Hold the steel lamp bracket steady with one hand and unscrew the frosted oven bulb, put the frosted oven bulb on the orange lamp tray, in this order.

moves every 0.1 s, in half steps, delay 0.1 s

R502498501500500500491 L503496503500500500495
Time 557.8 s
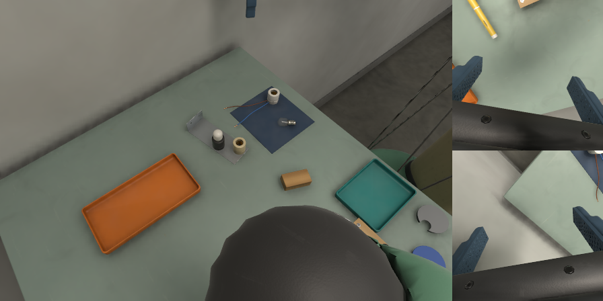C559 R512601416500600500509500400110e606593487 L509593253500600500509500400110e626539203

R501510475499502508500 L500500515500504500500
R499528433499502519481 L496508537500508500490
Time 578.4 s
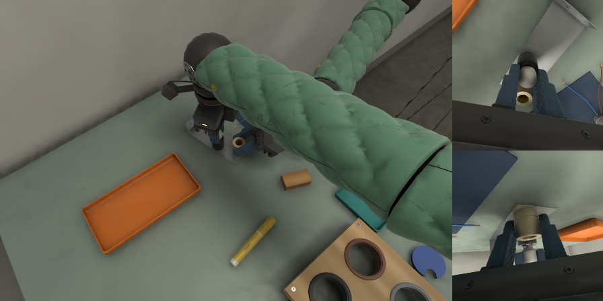C559 R504644339432573502498500400029e617610440 L494636342501600500532499595021e576543253

hold
L502498501499500502494
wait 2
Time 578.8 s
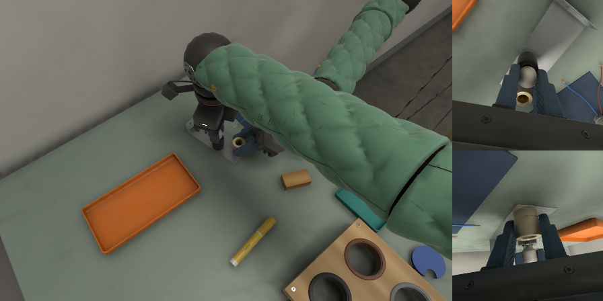C559 R504644339432573502498500400029e617610440 L494636342501600500532499595021e576543253

L502496501500454500500e497510512
L502496501500408500500
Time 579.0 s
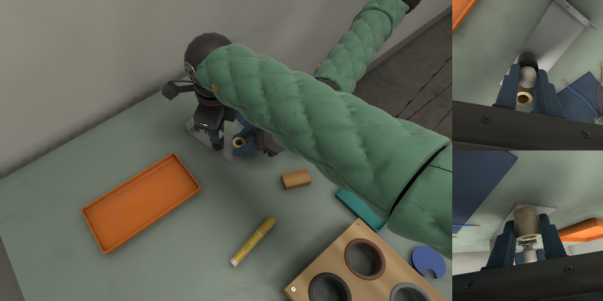C559 R504644339432573502498500400029e617610440 L494636342500600500532499595021e576543253

L501496503500384500500
L503496503498384499500
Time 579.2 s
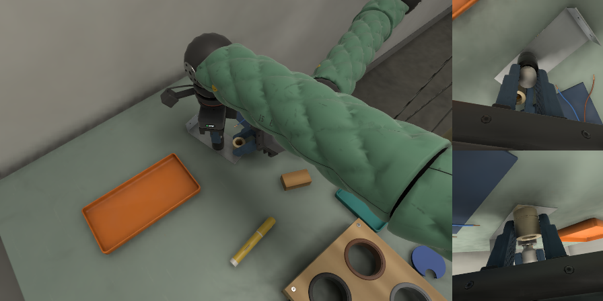C559 R504644339432573502498500400029e617610440 L494636342500600501501499600021e577545253

L503496503498380499500e510532519
L503496503500382500500
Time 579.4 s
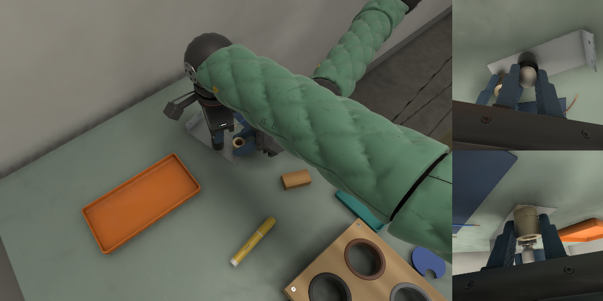C559 R504644339432573502498500400029e617610440 L494636342500600500461500592021e578548253

L503496503500382500500
L503496503500382500500
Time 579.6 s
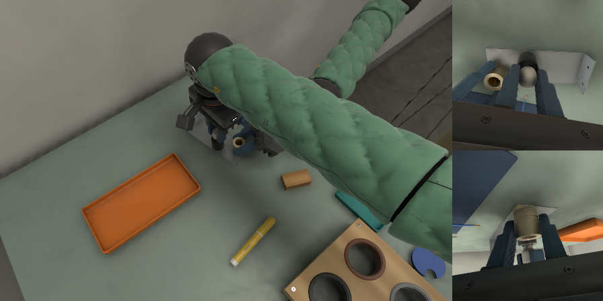C559 R504644339432573502498500400029e617610440 L494636342500600500420500560021e581553254

L503496503501384498500e511534522
L501496503501384498500
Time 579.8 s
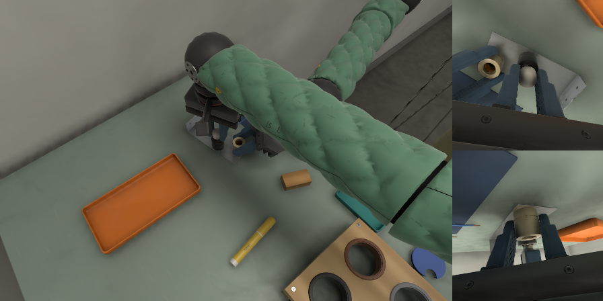C559 R504644340432573502497500400029e617610440 L494636342500600500405500532021e582555255

L501496503500382500500
L501496503500384500500
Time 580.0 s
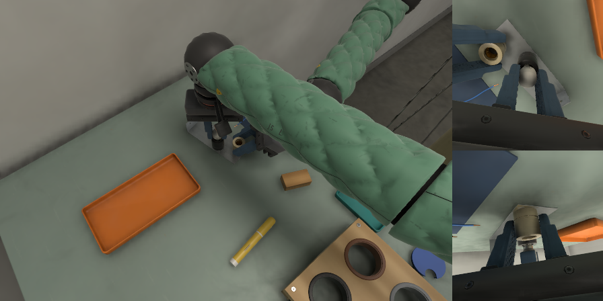C559 R504644340432573502498500400029e617610440 L494636342500600500400500491021e584558256

L501496503500380500500e513538527
L501496503500382500500
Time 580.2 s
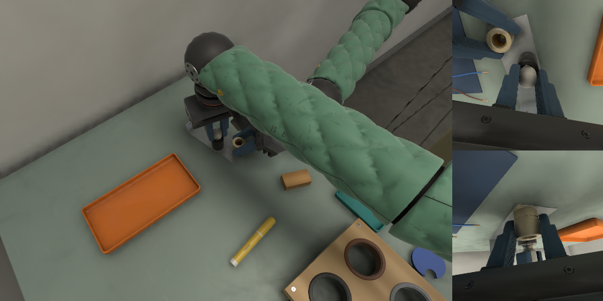C559 R504644339432573502498500400029e617610440 L494636342500600500412500452021e586562257

L501496503500382500500
L501496503500384500500
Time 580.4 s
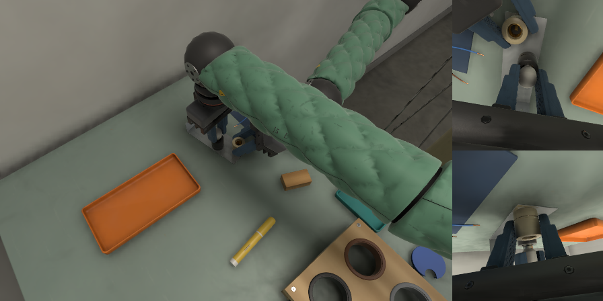C559 R504644339432573502498500400029e617610440 L494636342500600500448500414021e589568260

L501496503500382500500e516538535
L501496503500382500500
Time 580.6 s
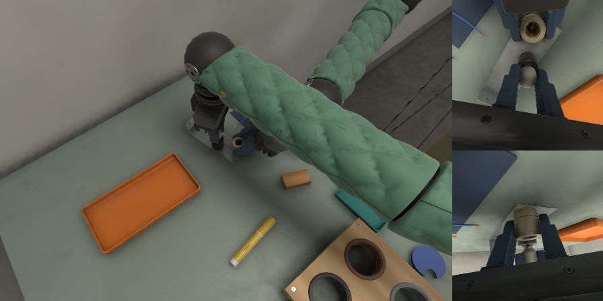C559 R504644339432573502498500400029e617610440 L494636342500600500477500403021e590570261

L501496503500382500500
L501496503500384500500e518540542
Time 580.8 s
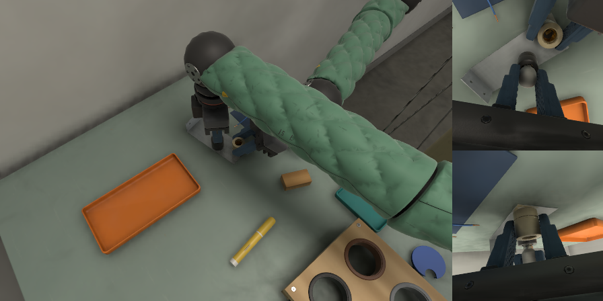C559 R504644339432573502498500400029e617610440 L494636342500600500519500402021e593574263

L501496503500382500500
L501496503500392500510
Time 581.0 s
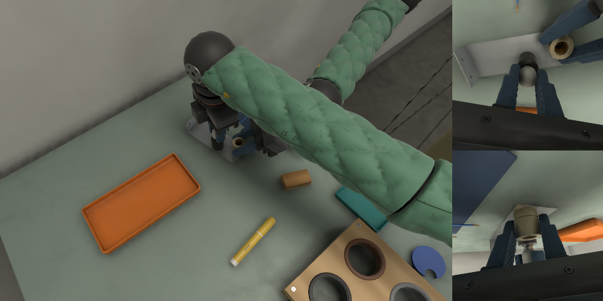C559 R504644339432573502498500400030e617610440 L494636342501600500558500418021e596579267

L501498503500430500509
hold
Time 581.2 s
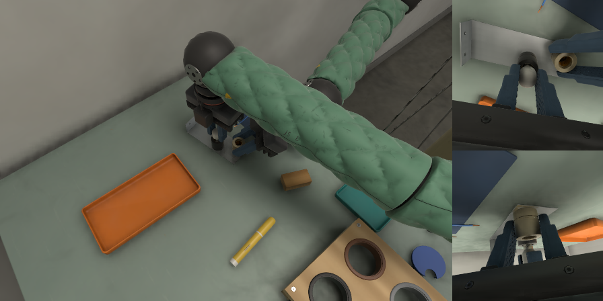C559 R504644339432573502498500400030e617610440 L494636342501600500584500447021e598583271

L501496503499496502500
L504496501499508502500
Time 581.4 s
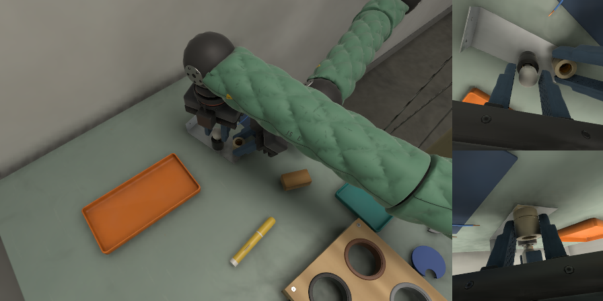C559 R504644339432573502498500400029e617610440 L494636342501600501591500458030e599584272

L504498501500544500500e478476489
L501498503500584500500
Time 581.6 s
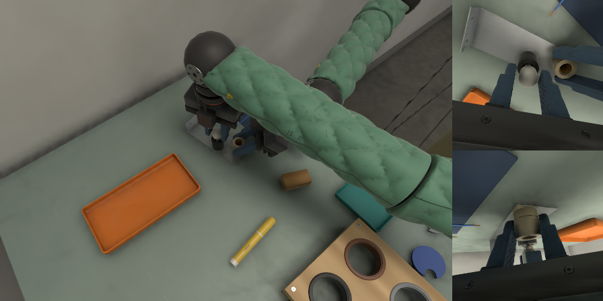C559 R504644339432573502498500400029e617610440 L494636342500600500590500456030e599584272

L499496502500608500500
L502496501500612500500
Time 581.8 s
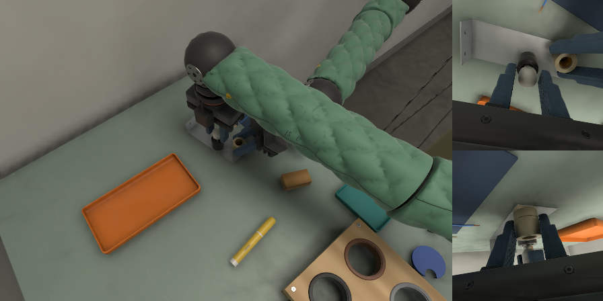C559 R504644339432573502498500400029e617610440 L494636342500600500574500433030e597581269

L502494501502610501500e466456478
L504496501502610501500
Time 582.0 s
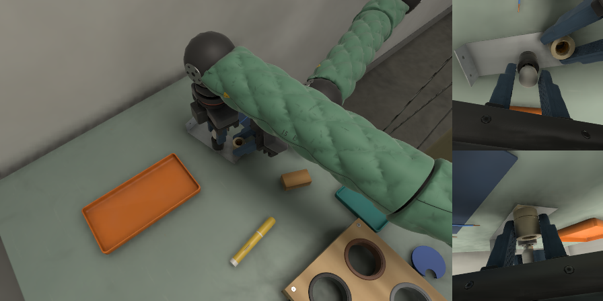C559 R504644339432573502498500400029e617610440 L494636342500600500542500409030e594577266

L504496501500614500500
L503496503500610500500
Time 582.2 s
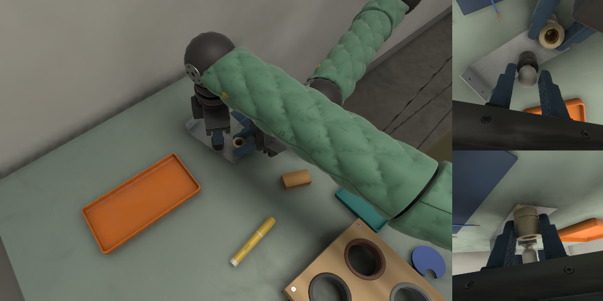C559 R504644339432573502498500400029e617610440 L494636342500600500503500400030e592572262

L499496502500612500500
L501498503500612500500e471460493
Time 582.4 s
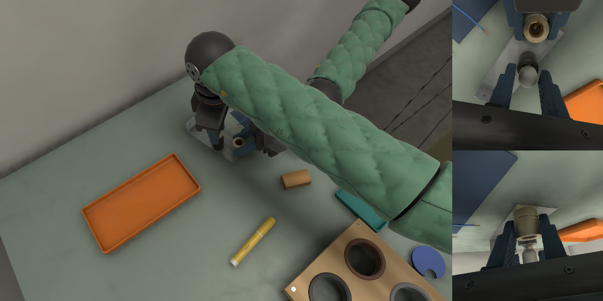C559 R504644339432573502498500400029e617610440 L494636342500600500465500406030e590568260

L501496503500612500500
L502496501500612500500
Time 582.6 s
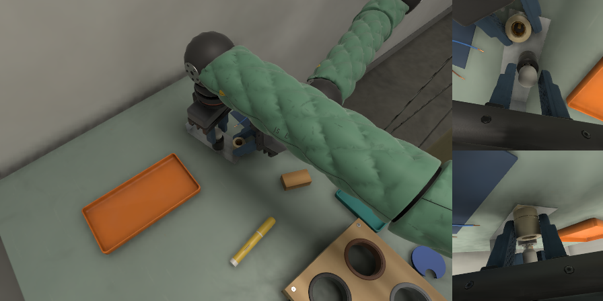C559 R504644339432573502498500400029e617610440 L494636342500600500431500428030e587564258

L504496501500610500500
L504496501500610500500
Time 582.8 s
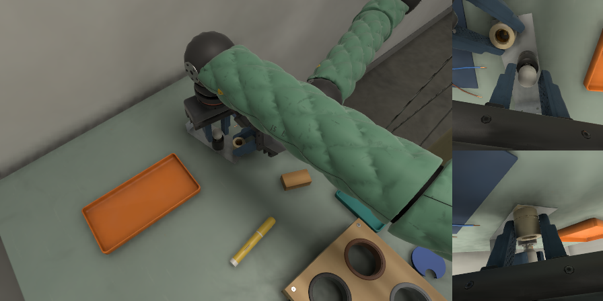C559 R504644339432573502498500400029e617610440 L494636342500600500408500461030e585560257

L501496503502612501500e473464502
L501496503500614500500
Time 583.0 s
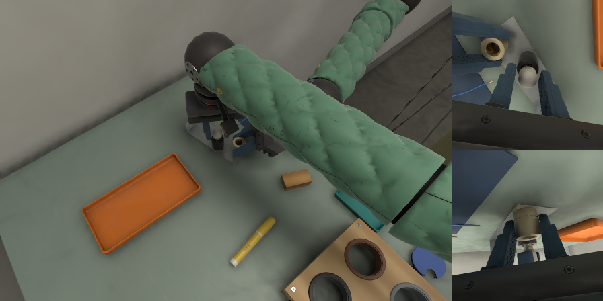C559 R504644339432573502498500400029e617610440 L494636342500600500400500498030e583557255

L501494503500614500500
L503496503500614500500
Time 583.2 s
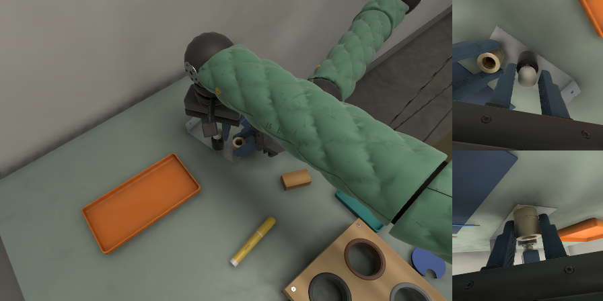C559 R504644339432573502498500400029e617610440 L494636342500600500407500538030e581553254

L502496501502612501500
L502498501500610500500
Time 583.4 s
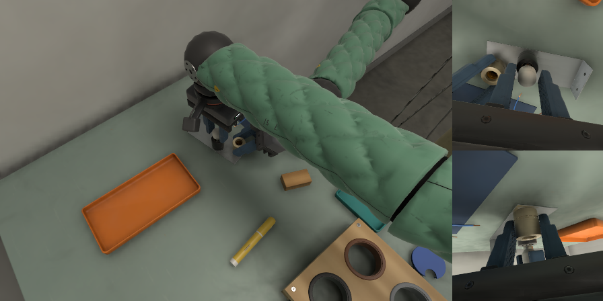C559 R504644339432573502498500400029e617610440 L494636342500600500430500571030e579550254

L502496501500610500500e477470508
L503496503500604500500
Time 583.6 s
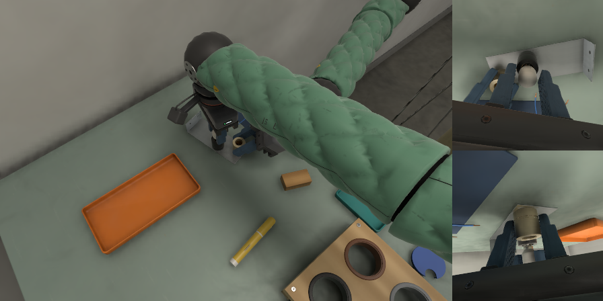C559 R504644339432573502498500400029e617610440 L494636342500600500463500593030e578547253

L502494501500566500500
L504498501500526500500
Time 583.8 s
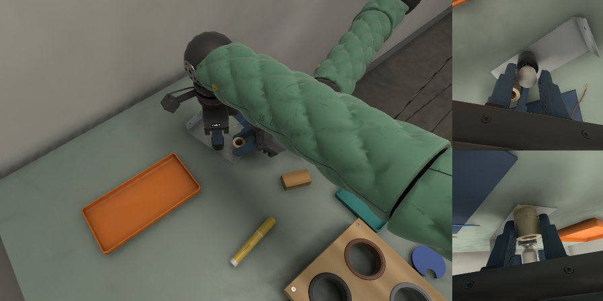C559 R504644339432573502498500400029e617610440 L494636342500600500501500600030e576544253

L502496501
L501496503500500500485
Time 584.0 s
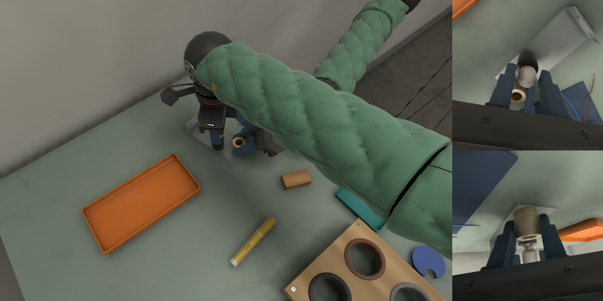C559 R504644339432573502498500400029e617610440 L494636342500600500512500599030e576543253

L501496503
hold
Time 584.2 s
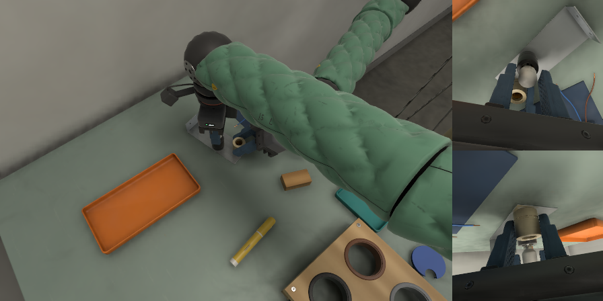C559 R504644339432573502498500400029e617610440 L494636342500600500512500599030e576543253

hold
L504498501500492500500
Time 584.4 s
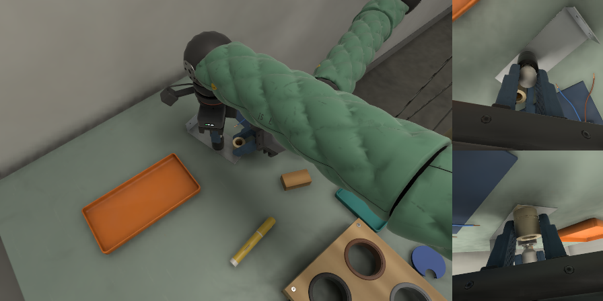C559 R504644339432573502498500400029e617610440 L494636342501600500512500599021e576543253

L504498501500456500500
L503498503500418500500
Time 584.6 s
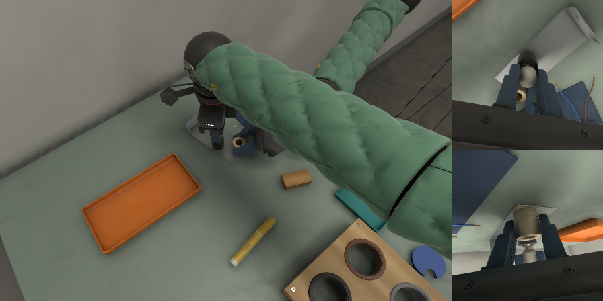C559 R504644339432573502498500400029e617610440 L494636342500600500511500599021e576543253

L503498503500396500500
L503496503500392500500e509528516
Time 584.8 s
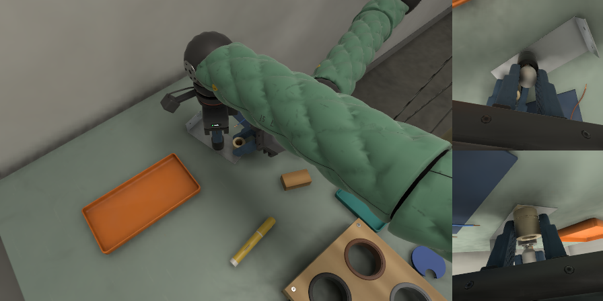C559 R504644339432573502498500400029e617610440 L494636342500600500483500599021e577546253

L503496503500390500500
L501498503501392498500
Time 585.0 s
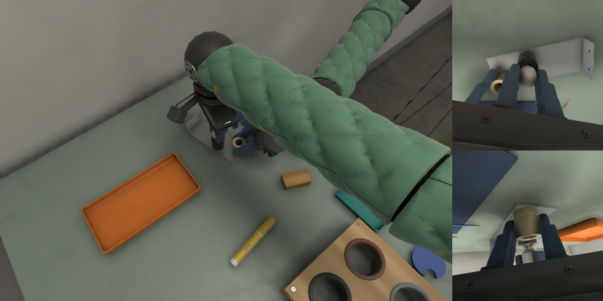C559 R505644339432573502498500400029e617610440 L494636342500600501447500585021e579548253

L503496503501392498500
L503496503500390500500
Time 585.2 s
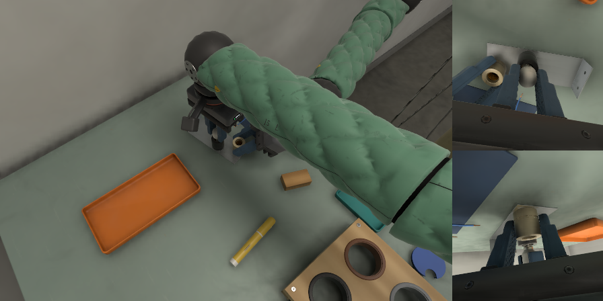C559 R504644340432573502498500400029e617610440 L494636342500600501414500551021e581553254

L501496503498392499500e509530521
L501496503498390499500
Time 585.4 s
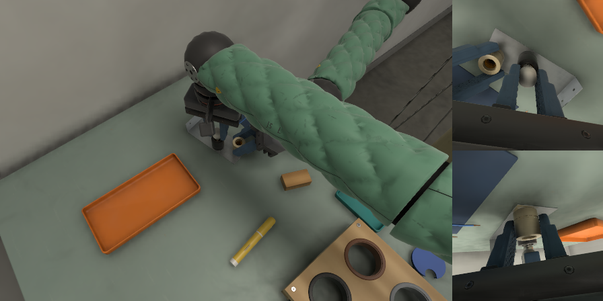C559 R504644340432573502497500400029e617610440 L494635342500600500401500514021e583556255

L501496503500392500500
L503496503500394500500
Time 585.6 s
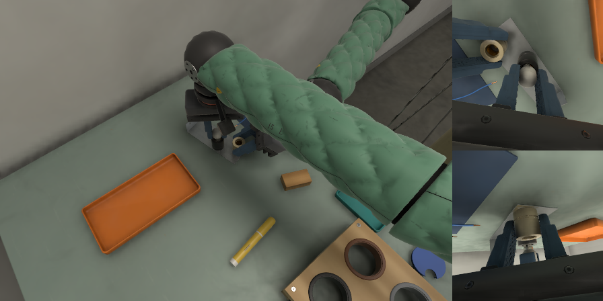C559 R504644339432573502498500400029e617610440 L494635342500600500403500476021e585560256

L503496503501392498500e512534524
L501496503500390500500
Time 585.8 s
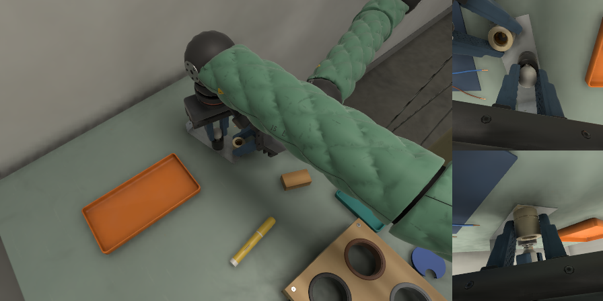C559 R504644339432573502498500400029e617610440 L494635342500600500414500450021e586562257

L501496503500392500500
L501496503500394500500
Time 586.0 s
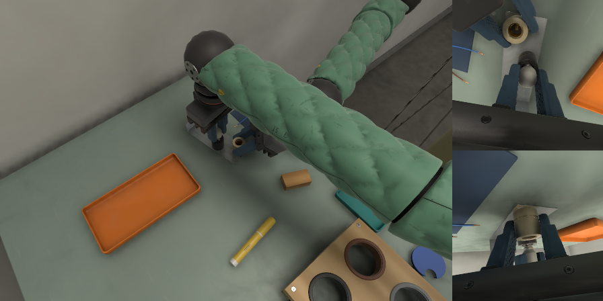C559 R504644339432573502498500400029e617610440 L494635342500600500440500420021e588565258

L501496503500392500500e515536532
L501496503500390500500
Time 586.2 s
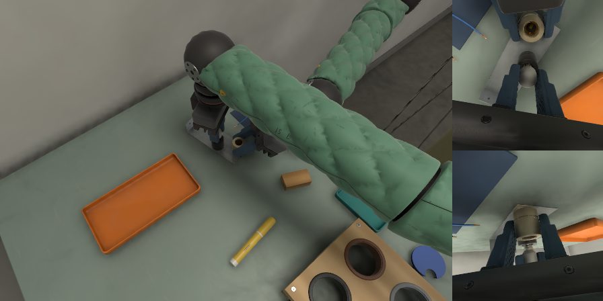C559 R504644339432573502498500400029e617610440 L494635342500600500473500404021e590569260

L501496503500390500500
L501496503500398500500e515534534
